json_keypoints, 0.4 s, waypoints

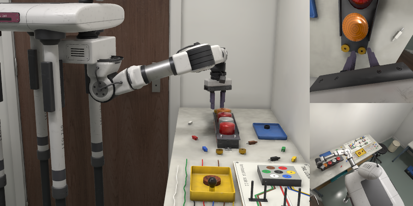R 583 402 929, 1 -1 -100, -81 -59 0, 34. Base. Camera 906 -1405 1389, -31 92 -24, 95 32 0
{"arm": {"points": [582.0, 403.0, 1049.3, 604.7, 417.3, 929.3, 561.3, 385.9, 929.4]}, "base": [0.0, 0.0, 0.000]}

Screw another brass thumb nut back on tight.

{"arm": {"points": [594.2, 346.7, 1084.6, 609.1, 369.9, 964.4, 580.3, 321.2, 964.8]}, "base": [-0.1, 0.0, 0.000]}
